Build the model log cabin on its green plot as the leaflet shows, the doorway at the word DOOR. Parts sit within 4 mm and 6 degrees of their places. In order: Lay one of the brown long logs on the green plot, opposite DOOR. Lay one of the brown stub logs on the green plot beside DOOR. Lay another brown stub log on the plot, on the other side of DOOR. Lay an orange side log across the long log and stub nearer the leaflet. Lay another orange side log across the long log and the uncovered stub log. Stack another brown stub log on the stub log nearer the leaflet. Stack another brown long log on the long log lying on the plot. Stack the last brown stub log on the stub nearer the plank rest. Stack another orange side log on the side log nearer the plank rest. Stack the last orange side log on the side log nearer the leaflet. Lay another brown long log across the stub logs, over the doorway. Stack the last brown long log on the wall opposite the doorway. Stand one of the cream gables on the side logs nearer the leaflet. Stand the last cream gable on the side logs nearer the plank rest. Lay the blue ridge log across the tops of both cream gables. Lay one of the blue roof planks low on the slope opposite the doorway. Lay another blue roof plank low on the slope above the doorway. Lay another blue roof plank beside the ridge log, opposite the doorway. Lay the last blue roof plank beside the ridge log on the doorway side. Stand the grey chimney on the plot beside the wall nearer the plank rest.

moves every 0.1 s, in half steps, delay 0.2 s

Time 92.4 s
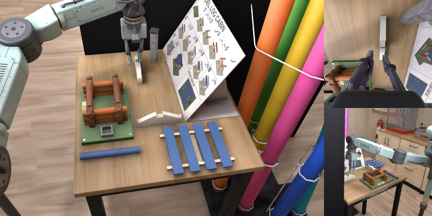C546 R482672478499600499599501517024e412622423

hold
hold
hold
R500526502
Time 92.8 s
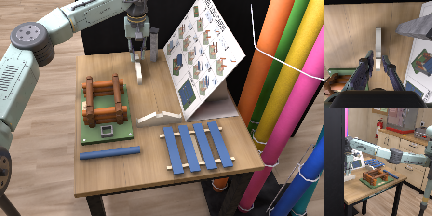C546 R483675484500600499599501517024e418624424

R500550502502502500500
R500552502
R500532500
R500518500
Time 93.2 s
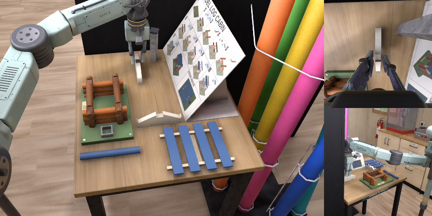C546 R483678484499600500599501516024e417627424

hold
hold
hold
R500498500500500500476
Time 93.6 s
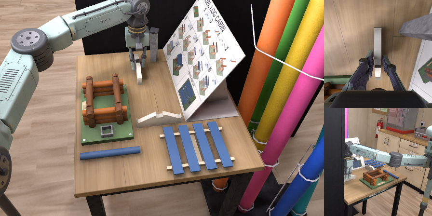C546 R483685485500600501599500516024e416630425

hold
R500500500
hold
hold
hold
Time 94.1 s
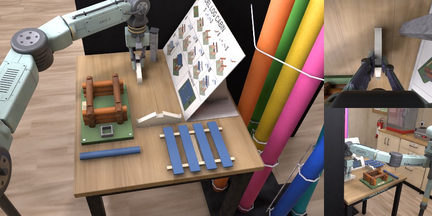C546 R483684485500600501599500516016e416630425

hold
hold
R500490500500502500500
R500470500500508500500e503482497
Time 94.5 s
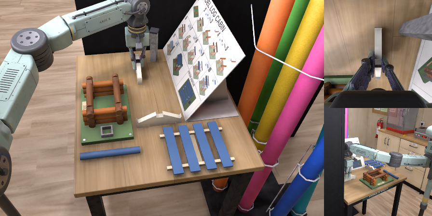C546 R483684485500600501599500516015e416630425

R497442497500522500500e500466494
R491418490500542500500e496456493
R483412480498556500500e481458490
R473420468498564500500e463464493
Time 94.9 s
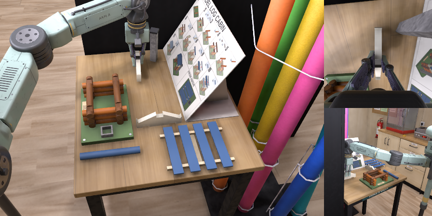C546 R483680485500600501599500511015e416626424

R468438456498564500500e447470493
R461454450498564500500e436476491
R457470443498566500500e430484491
R452482440498568500500e421496489
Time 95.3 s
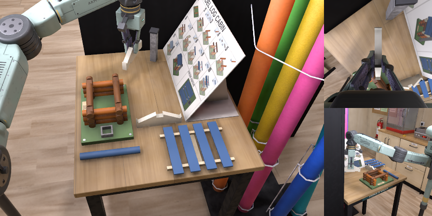C546 R478661478500600501593500464015e408618422

R451492436498566499500e421504489
R451500434498564499500e422508486
R448506431498564500500e423508482
R445512427498560500500
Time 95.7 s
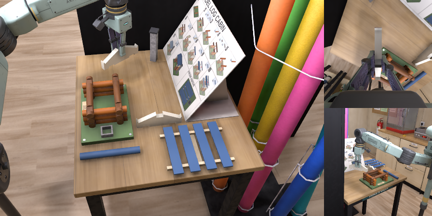C546 R468657465501600501566500425015e392616420

R451520438498550500500
R469528458498534500500
R486526479498518500500
R496516493498508500500
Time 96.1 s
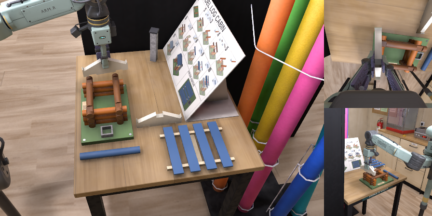C546 R457659451501600501528501404015e376619416

hold
hold
R500500500
R500504500
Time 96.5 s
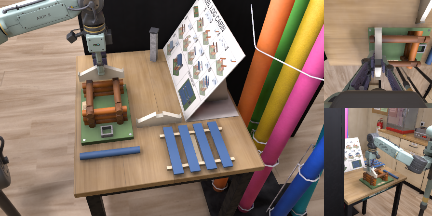C546 R455662448501600500519500402015e373622415

R500512500
R500516500
R500516500
R500512500
